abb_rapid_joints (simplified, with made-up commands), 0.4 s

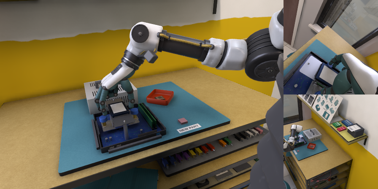R joints 6 31 101 50 -72 -30, 459 -325 89, 2 1 -100, 82 58 2, 71, tips 15 3 124, 24 90 126, 6 90 126, -10 40 66, -21 39 59. Torso joints 455. Base. Camera 233 118 356, 28 -86 -42, -96 -27 -7
MoveAbsJ [5.9,31.0,100.9,50.3,-71.9,-30.1], v10, fine, tool0;
g_MoveTo 71.2;
Set_thumb [15.2,3.5,124.3];
Set_index [24.0,89.6,125.7];
Set_middle [6.2,89.9,125.6];
Set_ring [-9.7,40.0,65.8];
Set_little [-21.1,38.6,59.2];
Set_torso [454.7];
Set_base [0.0,0.0,0.0];

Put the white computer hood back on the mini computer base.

MoveAbsJ [7.3,33.1,102.3,46.1,-71.2,-18.4], v100, fine, tool0;
g_MoveTo 71.1;
Set_thumb [14.8,3.1,124.2];
Set_index [24.1,89.6,125.6];
Set_middle [6.1,89.7,125.6];
Set_ring [-9.8,40.1,66.2];
Set_little [-20.7,38.8,58.8];
Set_base [-0.1,0.0,0.0];
